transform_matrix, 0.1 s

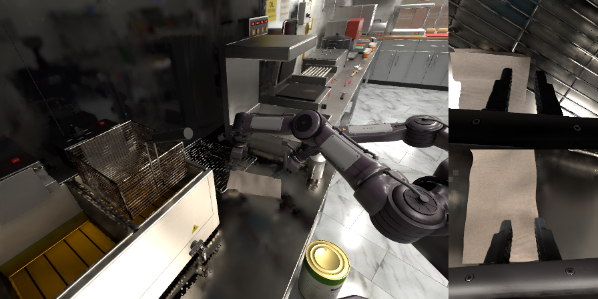R 568 301 58, 21 63 -74, 93 -37 -5, 26. L 654 474 72, 3 20 -98, 93 -37 -5, 25. Camera -156 626 720, 83 -11 -55, -18 -98 -7
right matrix: 0.308 0.927 0.212 0.568 0.680 -0.371 0.633 0.301 0.666 -0.051 -0.744 0.058; gripper: 0.026
left matrix: 0.376 0.926 0.029 0.654 0.907 -0.374 0.195 0.474 0.192 -0.047 -0.980 0.072; gripper: 0.025

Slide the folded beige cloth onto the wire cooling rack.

right matrix: 0.299 0.928 0.224 0.556 0.684 -0.372 0.628 0.292 0.665 -0.034 -0.746 0.098
left matrix: 0.387 0.920 0.070 0.656 0.892 -0.392 0.224 0.477 0.234 -0.025 -0.972 0.096; gripper: 0.014
